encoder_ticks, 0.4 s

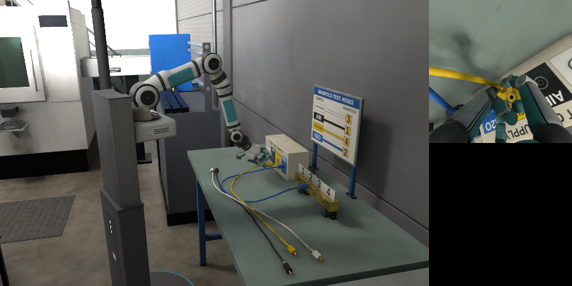R joints 7 63 102 20 -28 -8, 690 -117 53, 62 -24 -74, 70 -25 67, 39, tips 0 28 100, 12 -1 145, 16 21 108, -16 22 108, -10 -2 143. Torso joints 907. Base. Camera -529 -1546 776, 50 81 -30, 84 -53 -2
2128,2761,3211,2276,1735,1955,39,0,28,100,12,-1,145,16,21,108,-16,22,108,-10,-2,143,907,0,0,2048

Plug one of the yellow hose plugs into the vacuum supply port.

2133,2749,3217,2273,1741,1954,38,0,28,100,-3,0,135,16,21,109,-16,22,108,5,-1,134,907,0,0,2048
